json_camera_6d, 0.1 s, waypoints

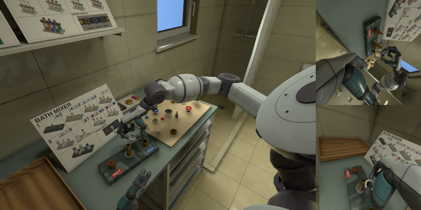R -124 163 788, 2 95 32, -100 1 2, 16, tips 25 33 133, 26 83 135, 9 55 81. L -52 254 575, 50 -82 27, 3 -29 -96, 119, tips 21 14 152, 30 -130 154, 6 -130 154. Base. Camera 1504, -1 -83 -56
{"right": {"position": [-0.124, 0.163, 0.788], "rotation": [-0.015, 0.320, -0.947, -1.000, 0.014, 0.021], "gripper": 0.016, "thumb": [0.025, 0.033, 0.133], "index": [0.026, 0.083, 0.135], "middle": [0.009, 0.055, 0.081]}, "left": {"position": [-0.052, 0.254, 0.575], "rotation": [-0.863, -0.489, 0.127, 0.025, -0.293, -0.956], "gripper": 0.119, "thumb": [0.021, 0.014, 0.152], "index": [0.030, -0.130, 0.154], "middle": [0.006, -0.130, 0.154]}, "base": [0.000, 0.000, 0.000]}

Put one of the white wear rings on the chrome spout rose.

{"right": {"position": [-0.135, 0.167, 0.774], "rotation": [-0.015, 0.320, -0.947, -1.000, 0.009, 0.019], "gripper": 0.012, "thumb": [0.025, 0.034, 0.132], "index": [0.026, 0.080, 0.134], "middle": [0.009, 0.054, 0.081]}, "left": {"position": [-0.052, 0.255, 0.575], "rotation": [-0.867, -0.485, 0.113, 0.034, -0.284, -0.958], "gripper": 0.119, "thumb": [0.021, 0.014, 0.152], "index": [0.030, -0.130, 0.154], "middle": [0.006, -0.130, 0.154]}, "base": [0.000, 0.000, -0.001]}
